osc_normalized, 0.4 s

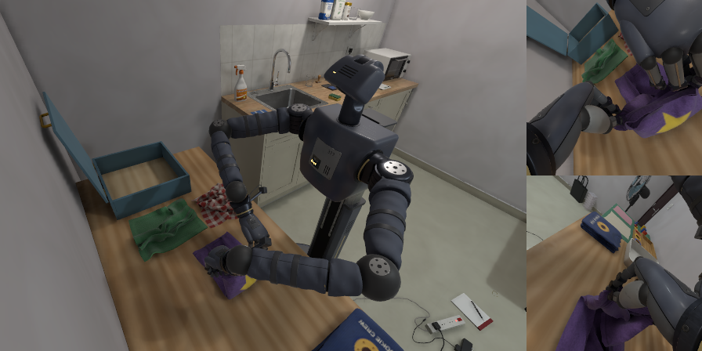R 418 76 943, -1 17 -99, -10 98 17, 0, tips 12 40 125, 22 51 126, 9 53 126, -12 47 121, -28 48 109. L 561 91 943, 0 2 -100, -13 99 2, 0, tips 16 -38 125, 22 -52 126, 3 -46 124, -13 -47 122, -28 -49 109. Base. Camera 742 497 1690, -46 -64 -62, -85 53 9

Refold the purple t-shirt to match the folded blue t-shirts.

[0.012, -0.088, -0.004, 0.038, 0.004, 0.007, 1.00, 0.000, 0.000, 0.000, 0.000, 0.000, 0.000, 0.000, 0.000, 0.000, 0.000, 0.000, 0.000, 0.000, 0.000, 0.000, 0.017, -0.088, -0.006, 0.019, 0.006, 0.000, 1.00, 0.000, 0.000, 0.000, 0.000, 0.000, 0.000, 0.000, 0.000, 0.000, 0.000, 0.000, 0.000, 0.000, 0.000, 0.000, 0.000, 0.000, 0.001]
